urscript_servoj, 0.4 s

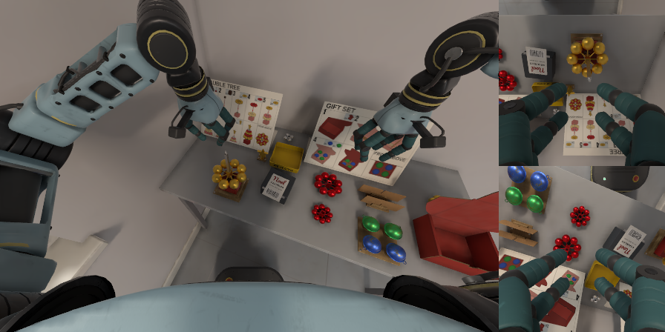R joints -11 127 18 118 -55 77 124, 393 -301 388, 0 0 -100, 0 100 0, 29, tips 19 -23 131, 19 22 131, -19 22 131, -19 -22 131. L joints 86 35 -63 114 86 -107 -36, 436 88 408, 21 -8 -97, 36 93 0, 31, tips 18 23 131, 19 -24 131, -19 -24 131, -19 24 131. Torso joints 770. Base. Head 0 54. Camera 126 -1 700, 58 0 -81, 0 -100 0
servoj([-0.1913, 2.2178, 0.3203, 2.0665, -0.9686, 1.3448, 2.1658]) # right
rq_move(189) # right
set_thumb([0.019, -0.023, 0.131]) # right
set_index([0.019, 0.022, 0.131]) # right
set_middle([-0.019, 0.022, 0.131]) # right
set_ring([-0.019, -0.022, 0.131]) # right
servoj([1.5071, 0.6125, -1.0958, 1.9870, 1.4986, -1.8665, -0.6207]) # left
rq_move(184) # left
set_thumb([0.018, 0.023, 0.131]) # left
set_index([0.019, -0.024, 0.131]) # left
set_middle([-0.019, -0.024, 0.131]) # left
set_ring([-0.019, 0.024, 0.131]) # left
set_torso([0.770])
set_base([0.000, 0.000, 0.0000])
set_head([-0.0005, 0.9484])

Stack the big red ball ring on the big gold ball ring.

servoj([-0.1931, 2.2170, 0.3189, 2.0683, -0.9709, 1.3419, 2.1669]) # right
rq_move(187) # right
set_index([0.019, 0.023, 0.132]) # right
set_middle([-0.019, 0.023, 0.132]) # right
set_ring([-0.019, -0.023, 0.132]) # right
servoj([1.5282, 0.6318, -1.1465, 1.9974, 1.5235, -1.8310, -0.6126]) # left
set_middle([-0.019, -0.023, 0.131]) # left
set_ring([-0.019, 0.023, 0.130]) # left
set_base([0.000, 0.000, 0.0002])
